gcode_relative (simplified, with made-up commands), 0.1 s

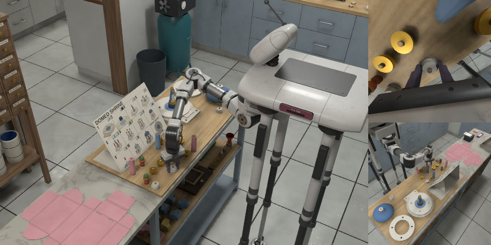R 509 268 29, 0 0 -100, -49 -87 0, 40. Base. Camera -309 1522 1477, 41 -68 -61, -86 -52 0

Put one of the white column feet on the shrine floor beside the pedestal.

G91 G1 X0.3 Y-0.2 Z8.4 A0.0 B0.0 C-0.5 S30.2
